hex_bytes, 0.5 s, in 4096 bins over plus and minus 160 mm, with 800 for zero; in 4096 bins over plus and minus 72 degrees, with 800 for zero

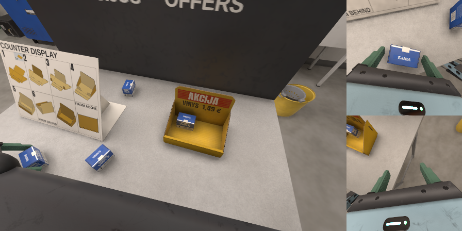R 443 298 106, -17 81 56, 95 -1 31, 80. L -473 460 178, 38 84 38, 71 -1 -70, 99. Base. Head 12 52. Camera 1298, 0 79 61, 100 0 0

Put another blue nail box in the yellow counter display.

8008008008008008004507D9803889800800800773800800800800800
